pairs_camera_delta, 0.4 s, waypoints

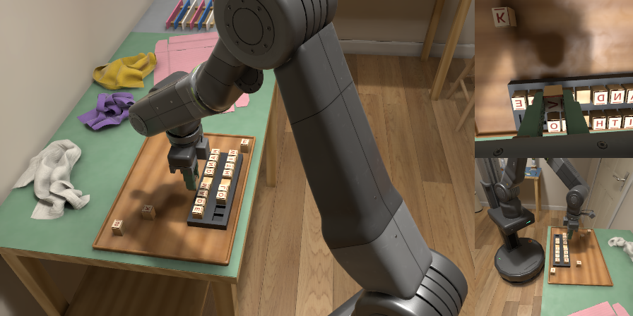R -100 47 929, 5 72 69, 15 -69 71, 21. Base. Camera 1552, -5 -72 -69

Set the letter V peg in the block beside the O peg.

position x=+30 y=+13 z=-15 rotation rx=+2.2 ry=+34.1 rz=+32.5 grip=-21 | base forward=+0 left=+0 turn_left=+0.0
